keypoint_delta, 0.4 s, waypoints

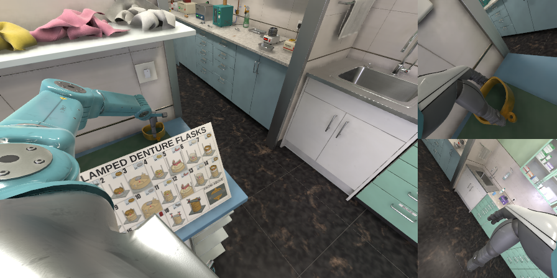R 505 93 -208, 0 100 0, 64 0 77, 96, tips 15 -12 123, 21 106 124, 4 106 125. L -263 577 671, 0 100 0, 21 0 -98, 87, tips 15 4 125, 23 -101 126, 7 -96 126. Base. Head 40 44. Camera 641, 0 70 72, 100 0 0

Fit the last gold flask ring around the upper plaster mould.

R500500499501501499501500499t500500500 L618405424470500513526500488t501474502i499511503m500512500 B500500500
